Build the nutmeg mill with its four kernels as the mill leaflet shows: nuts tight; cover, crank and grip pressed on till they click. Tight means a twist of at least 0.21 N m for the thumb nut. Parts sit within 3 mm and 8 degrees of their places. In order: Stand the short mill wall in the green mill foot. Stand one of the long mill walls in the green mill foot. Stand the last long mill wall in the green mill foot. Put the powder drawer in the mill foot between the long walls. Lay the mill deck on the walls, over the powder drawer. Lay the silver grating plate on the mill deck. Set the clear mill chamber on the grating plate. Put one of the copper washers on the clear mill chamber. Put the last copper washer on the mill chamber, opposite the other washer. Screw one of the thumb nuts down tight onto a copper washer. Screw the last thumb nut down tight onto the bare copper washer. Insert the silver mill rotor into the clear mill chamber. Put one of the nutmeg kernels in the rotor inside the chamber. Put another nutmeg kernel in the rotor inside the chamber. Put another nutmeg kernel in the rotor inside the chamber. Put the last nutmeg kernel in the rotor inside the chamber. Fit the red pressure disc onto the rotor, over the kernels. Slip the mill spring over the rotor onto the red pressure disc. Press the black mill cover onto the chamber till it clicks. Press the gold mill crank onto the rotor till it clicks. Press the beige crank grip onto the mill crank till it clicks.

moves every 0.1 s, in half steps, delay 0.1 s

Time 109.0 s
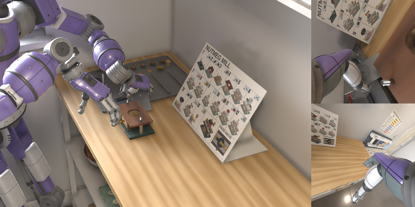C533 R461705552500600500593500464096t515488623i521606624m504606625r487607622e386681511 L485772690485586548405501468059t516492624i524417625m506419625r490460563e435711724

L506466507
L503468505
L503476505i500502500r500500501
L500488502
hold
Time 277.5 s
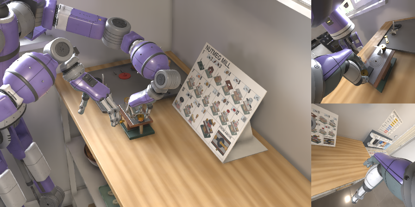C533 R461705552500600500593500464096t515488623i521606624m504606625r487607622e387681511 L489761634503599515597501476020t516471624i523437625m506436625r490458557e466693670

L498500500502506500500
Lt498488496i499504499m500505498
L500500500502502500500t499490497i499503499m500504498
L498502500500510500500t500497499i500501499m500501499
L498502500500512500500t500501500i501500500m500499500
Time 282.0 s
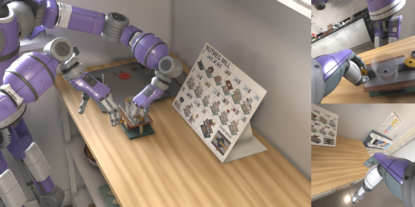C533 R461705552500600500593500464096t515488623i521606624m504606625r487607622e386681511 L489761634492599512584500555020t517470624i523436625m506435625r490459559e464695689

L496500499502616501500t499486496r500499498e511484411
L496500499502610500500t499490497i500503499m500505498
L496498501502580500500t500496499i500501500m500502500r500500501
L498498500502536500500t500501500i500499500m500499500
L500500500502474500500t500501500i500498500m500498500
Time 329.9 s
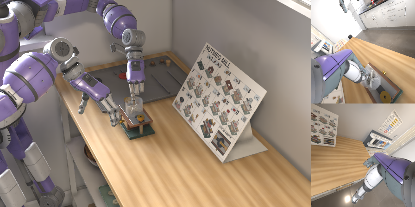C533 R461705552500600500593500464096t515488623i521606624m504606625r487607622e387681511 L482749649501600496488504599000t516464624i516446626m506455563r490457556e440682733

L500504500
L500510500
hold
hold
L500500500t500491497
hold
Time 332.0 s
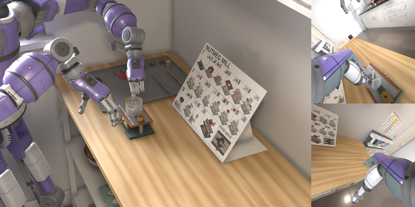C533 R461705552500600500593500464096t515488623i521606624m504606625r487607622e386681511 L482744650501600496486504599011t515471624i515435625m507456573r490459565e437680735

L516480566500448502500
L519500580500440500500t500502500
L521512587500436500500
L521512587500434502500
L520512584500434502500
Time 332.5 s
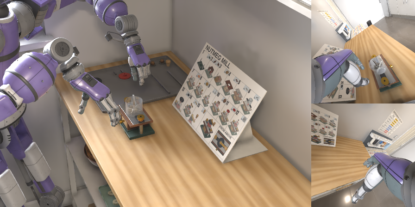C533 R461705552500600500593500464096t515488623i521606624m504606625r487607622e386681511 L487741670502600497439504579019t515477624i515430625m507456574r490460566e423672744

L522512583500434500500
L517512576500436500500e470492511
L513512571502434500500
L511512569502432500500
L507514570500434502500
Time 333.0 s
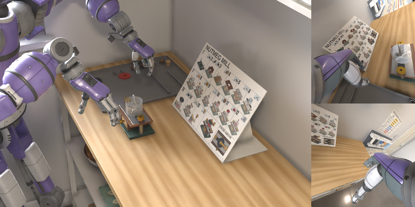C533 R461705552500600500593500464096t515488623i521606624m504606625r487607622e386681511 L491745691503600498404503529019t515477624i515429625m507456574r490460566e415669747

L503516571500434502500
L500518574502434501500
L497518571502436500500
L494518569502434500500
L491518566500434502500
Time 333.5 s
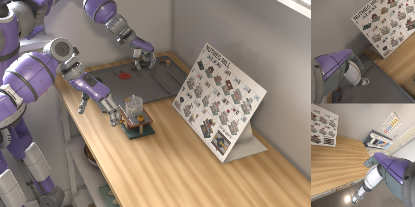C533 R461705552500600500593500464096t515488623i521606624m504606625r487607622e386681511 L491749711503600500405502469019t515477624i515429625m507456574r490460566e414669747

L489520566500434502500
L487522565500434502500
L484524568500434500500
L480524571500434500500
L480522569500436502500
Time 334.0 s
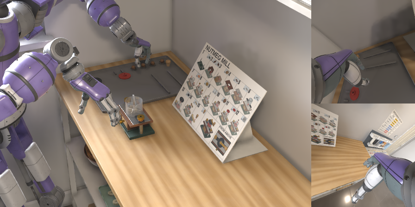C533 R461705552500600500593500464096t515488623i521606624m504606625r487607622e386681511 L488754727502600501437502423019t515477624i515429625m507456574r490460566e417670746

L478524571500436502500
L474526572500434500500
L472526573500436500500
L470526573499436502500
L470526571499440502500
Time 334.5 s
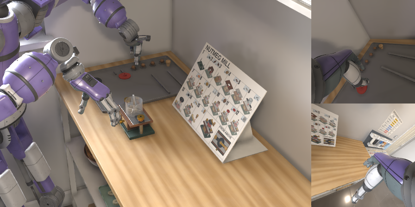C533 R461705552500600500593500464096t515488623i521606624m504606625r487607622e386681511 L482761747501600501493501400019t515477624i515429625m507456574r490460566e420672745

L469526567500442500500
L473522558500452500500
L481514540500468500500
L489508523500482502500
hold
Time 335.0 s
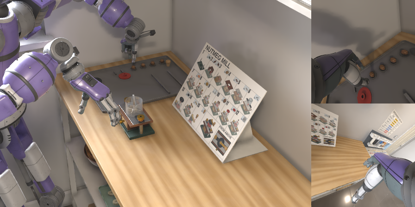C533 R461705552500600500593500464096t515488623i521606624m504606625r487607622e386681511 L474767764500600499541499409019t515477624i515429625m507456574r490460566e424675743

hold
L500500498502500500500
L500500500
L500500500500500500500
hold
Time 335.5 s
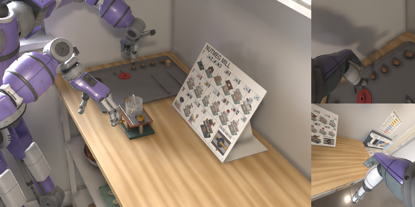C533 R461705552500600500593500464096t515488623i521606624m504606625r487607622e386681511 L474767764500600500543500410019t515477624i515429625m507456574r490460566e424675743

hold
L509520504
L515540509
L514542507
L507534504t500496500i500502500
L502528501t500491500i500508500
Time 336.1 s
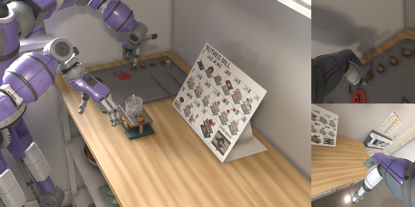C533 R461705552500600500593500464096t515488623i521606624m504606625r487607622e386681511 L476774766500600500543500409019t515477624i515429625m507456574r490460566e428679741

L500524500t500496500i500505500
L500514498t500494499i500506499m500500499r500500499
L500504500t500499500i500502500m499500500r500500501
hold
Lt501495499i501505499m500500499r500500498
Lm500500497
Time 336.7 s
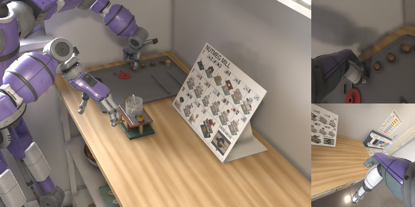C533 R461705552500600500593500464096t515488623i521606624m504606625r487607622e386681511 L476778766500600500543500409010t515471625i515436626m506456574r490460566e430682739

Lt501493498i501507498r500500497
Lm500500497r500500497
Lt500494499m500500497r500500497
Li500506499m500500497r500500497
hold
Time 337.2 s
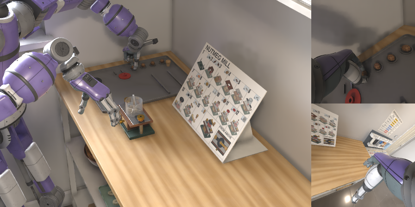C533 R461705552500600500593500464096t515488623i521606624m504606625r487607622e386681511 L476778766500600500542500409008t515470624i516437625m506456569r490460561e430682739

Lm500500498r500499498
hold
L500500500
L500488500
L500474500
L500464502
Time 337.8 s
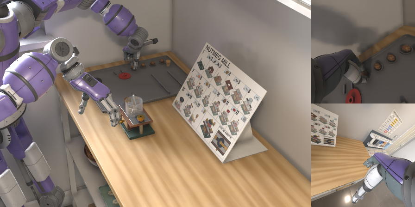C533 R461705552500600500593500464096t515488623i521606624m504606625r487607622e386681511 L476778766500600500542500409008t515470625i515437626m506456567r490459559e430681739

L500462500
L500476500
L500492500
hold
hold
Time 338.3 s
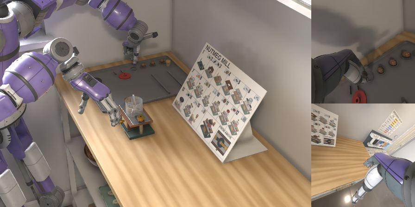C533 R461705552500600500593500464096t515488623i521606624m504606625r487607622e386681511 L476771766500600500542500409008t515470625i515437626m506456567r490459559e427678742

L509494477500516500500
L515486451500534500500
L520480429500548500500
L523478416500558500500
L524476412500564498500
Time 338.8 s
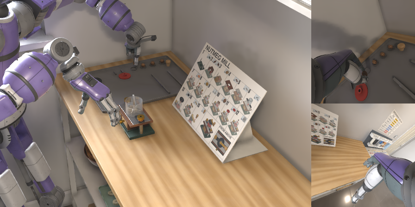C533 R461705552500600500593500464096t515488623i521606624m504606625r487607622e386681511 L481767752500600500510500400008t515470625i515437626m506456567r490459559e424675743

L522476412498566500500
L520478413498566500500
L520478413500568500500
L518478415500568500500
L517478418498566500500
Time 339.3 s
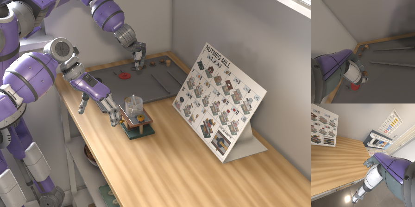C533 R461705552500600500593500464096t515488623i521606624m504606625r487607622e386681511 L486760728500600501449500414008t515470625i515437626m506456567r490459559e421672744

L514480422498566500500
L512480423500566500500
L510480423500566498500
L506480424498566500500
L504480425498566500500
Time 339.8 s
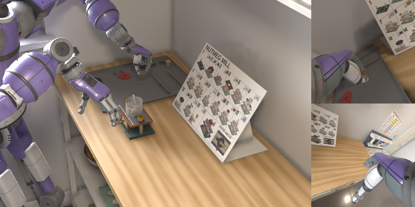C533 R461705552500600500593500464096t515488623i521606624m504606625r487607622e386681511 L489755707500600501408500461008t515470625i515437626m506456567r490459559e420671745

L504482425498566500500
L502482425498566500500
L502482425498566500500
L499482428498566500500
L495482427498568500500
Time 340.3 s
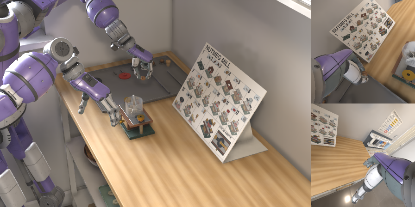C533 R461705552500600500593500464096t515488623i521606624m504606625r487607622e386681511 L490750686499600500403499522008t515470625i515437626m506456567r490459559e421671744

L494482423500566500500
L491480414500566500500
L490478410498566500500
L491480412498566500500
L492484417500564500500e550520469
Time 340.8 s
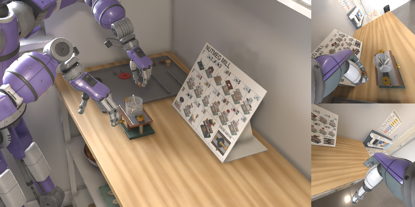C533 R461705552500600500593500464096t515488623i521606624m504606625r487607622e386681511 L487744664500600500433500574008t515470625i515437626m506456567r490459559e430676740

L492492424500560500500
L496512450500540500500
L495532472498518500500
L497524488
hold
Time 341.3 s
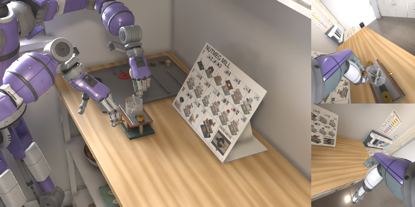C533 R461705552500600500593500464096t515488623i521606624m504606625r487607622e386681511 L486747651500600500460500592008t515470625i515437626m506456567r490459559e438681734

L498502500500500500500
hold
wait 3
L500506500
L500514500
L500516500
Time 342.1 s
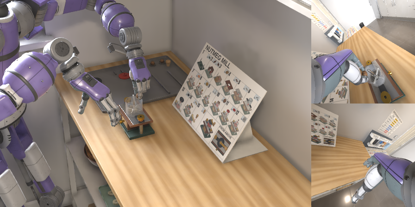C533 R461705552500600500593500464096t515488623i521606624m504606625r487607622e386681511 L486749651500600500460500592008t515470625i515437626m506456567r490459559e439681734

L500512500502500500500
hold
hold
hold
Lt500497499i501503499
L500502500t499500500i500501500
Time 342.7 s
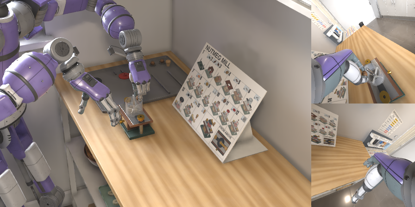C533 R461705552500600500593500464096t515488623i521606624m504606625r487607622e386681511 L486750651500600501460499592009t515470625i515437626m506456567r490459559e439682733

Lt500501500i500499500
Lt500502500i499498500
Li500498500
Lt501503500i500497500
Lt501504500i500496500
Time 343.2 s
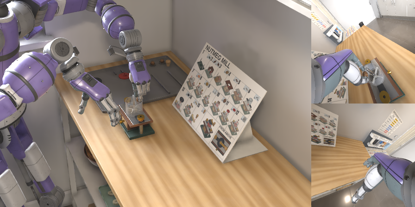C533 R461705552500600500593500464096t515488623i521606624m504606625r487607622e386681511 L486751651500600501460499592012t514472625i515435626m506456567r490459559e439682733

Lt500504500i499496500
Lt500504500i499496500
hold
hold
L502480510500494500500t500504500i500495500m500500502r500500502
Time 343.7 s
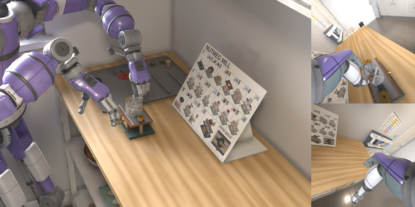C533 R461705552500600500593500464096t515488623i521606624m504606625r487607622e386681511 L486751651500600501460499592018t515477624i515431625m506456567r490459559e439682733

L503464522500486500500m500499503r500501504
L507474546500468498500t500501500i500499500m500499504r500501505
L513498571500450500500t500498500i500502500m500501505r500501504
L514512583498440500500r500500503
L515514585500438500500m500501503r500500502
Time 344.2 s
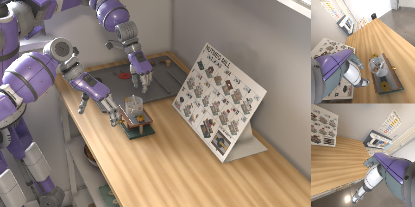C533 R461705552500600500593500464096t515488623i521606624m504606625r487607622e386681511 L488747665500600500431500572020t515478624i515428626m506457573r490460565e430676740

L515516589500436500500
L515516587500438500500i500501500
L513514579500438500500
L512514573500438500500
L509514570502438500500
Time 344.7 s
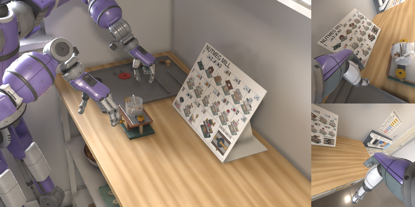C533 R461705552500600500593500464096t515488623i521606624m504606625r487607622e386681511 L492751688500600500402500522019t515477624i515429626m506457574r490460566e422672744

L507512570502436500500
L505514573500436500500
L503514573500438500500
L500516576500436500500
L500516576500438500500
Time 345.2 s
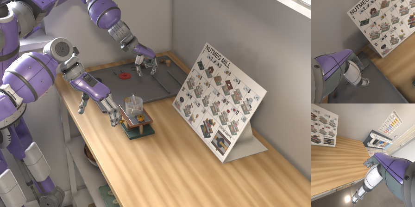C533 R461705552500600500593500464096t515488623i521606624m504606625r487607622e386681511 L493755708500600499407500463019t515477624i515429626m506457574r490460566e421671745

L498516575502438500500
L496514575502436501500
L495514573500438502500
L494516576500438500500
L492516576502438500500
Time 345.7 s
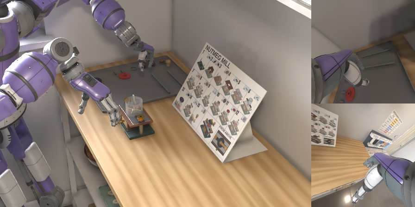C533 R461705552500600500593500464096t515488623i521606624m504606625r487607622e386681511 L492759728500600499443499418019t515477624i515429626m506457574r490460566e422673744

L490516579502436500500
L491516580500438500500
L489516581500440502500
L485518584500438502500
L485518584502438500500
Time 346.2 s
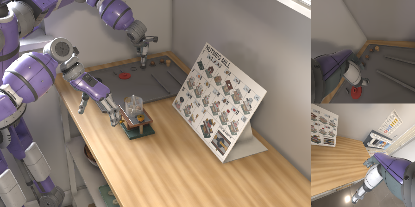C533 R461705552500600500593500464096t515488623i521606624m504606625r487607622e386681511 L489764751500600499499499400019t515477624i515429626m506457574r490460566e426676742

L485516582502444500500
L487514573500450500500
L489512558500460500500e521514487
L492508541502472500500e520510489
L497502521502486500500
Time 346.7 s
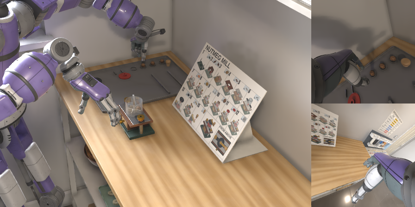C533 R461705552500600500593500464096t515488623i521606624m504606625r487607622e386681511 L486767769500600499541499409019t515477624i515429626m506457574r490460566e431680739

hold
hold
hold
L500502500
hold
hold
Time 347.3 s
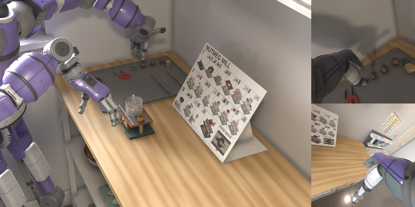C533 R461705552500600500593500464096t515488623i521606624m504606625r487607622e386681511 L485767769500600500542500409019t515477624i515429626m506457574r490460566e432680739

hold
L507520504
L516540506500498500500
L514542505
L507532504t500497500i500503500
L503526503t500491500i500509500
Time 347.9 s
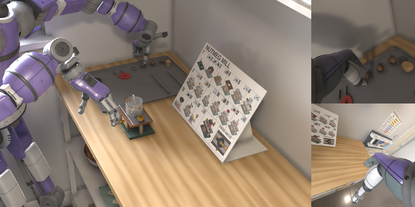C533 R461705552500600500593500464096t515488623i521606624m504606625r487607622e386681511 L488775771500600500543500410019t515477624i515429626m506457574r490460566e436686734

L500524500t500498500i500503500
L500514500t501494499i501507499m500500498r500500498
Lt500496500i500505500m500500501r500500501
L500500500i500505500r500500501
Lt500499499i500503499m500499501r500500501
